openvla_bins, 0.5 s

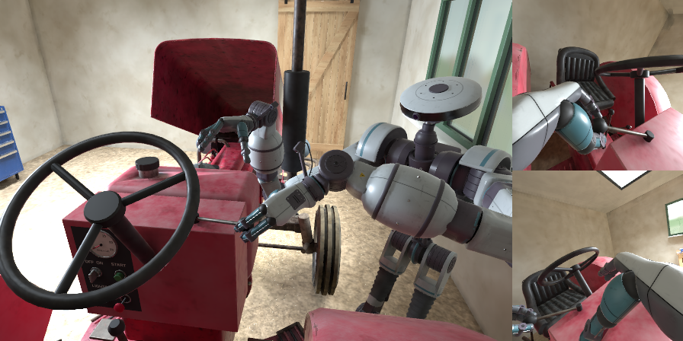R -94 -59 1002, -10 85 -51, -91 -29 -30, 119, tips 21 -14 152, 30 130 154, 6 130 155. L -22 133 790, -69 51 52, 41 -32 85, 27, tips 20 -32 153, 30 -82 154, 5 -77 153. Camera 488, 0 -92 -40

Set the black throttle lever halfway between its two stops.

128 128 128 128 128 128 255 128 128 128 128 128 128 128 128 128 90 145 95 159 154 181 26 129 125 127 128 130 127 128 129 128
